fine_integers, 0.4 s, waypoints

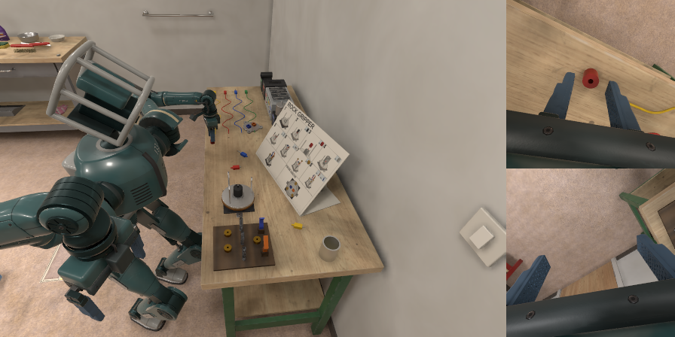R 317 -361 333, 0 0 -100, 0 100 0, 110. L 105 503 40, 0 0 -100, -58 81 0, 40. Base. Camera 606 -522 820, -20 73 -66, 96 29 3
31732,-36103,33256,-6,-31415,13,11000,10501,50333,4012,9637,-29864,-14,4008,0,0,0

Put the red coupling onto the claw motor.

31734,-36095,33260,-1,-31412,19,11000,10678,50505,1742,9645,-29869,-17,4008,0,-4,0
